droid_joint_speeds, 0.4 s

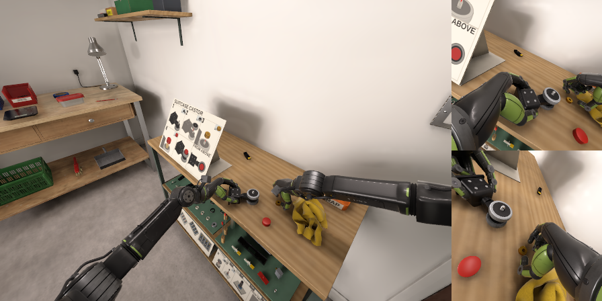R joints 87 48 -112 92 -126 39 -123, 567 -230 15, 0 2 -100, 99 17 0, 18, tips 17 24 106, 17 70 107, 6 43 75, -10 40 66, -21 39 60. L joints 41 13 -43 69 68 -36 29, 594 -55 30, -8 -82 -56, -99 12 -3, 45, tips 19 -17 124, 25 -77 125, 8 -77 125, -10 -43 56, -22 -41 51. Torso joints 388. Base. Camera 108 -3 576, 83 -2 -56, -3 -100 0

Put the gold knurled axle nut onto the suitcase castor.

[-0.05, -0.04, -0.04, -0.05, -0.07, -0.06, 0.07, 0.81, 0.000, 0.000, 0.000, 0.000, 0.000, 0.000, 0.000, 0.000, 0.000, 0.000, 0.000, 0.000, 0.000, 0.000, 0.000, 0.00, 0.00, 0.00, 0.00, 0.00, 0.00, 0.00, 0.69, 0.000, 0.000, 0.000, 0.000, 0.000, 0.000, 0.000, 0.000, 0.000, 0.000, 0.000, 0.000, 0.000, 0.000, 0.000, 0.000, 0.000, 0.000, 0.000]
